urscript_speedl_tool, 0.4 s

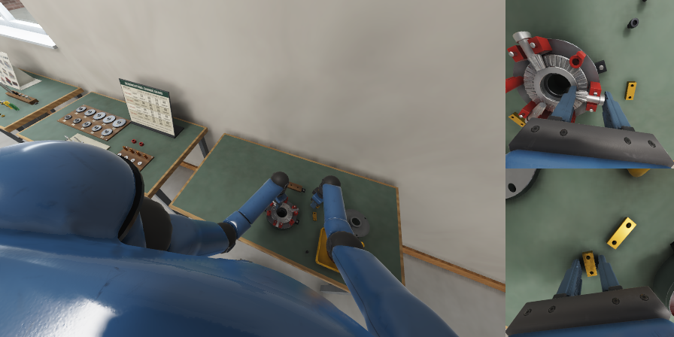R 353 885 380, 0 100 0, -80 0 -59, 32. L 115 835 368, 0 100 0, -60 0 80, 48. Base. Camera 1759, 0 82 57, 100 0 0

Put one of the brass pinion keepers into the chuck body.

speedl(in_tool([0.000, 0.000, 0.001, 0.00, 0.00, 0.00]), a=5) # right
rq_move(254) # right
speedl(in_tool([0.000, 0.000, 0.000, 0.00, 0.00, 0.00]), a=5) # left
rq_move(150) # left
set_base([0.000, 0.000, 0.000])
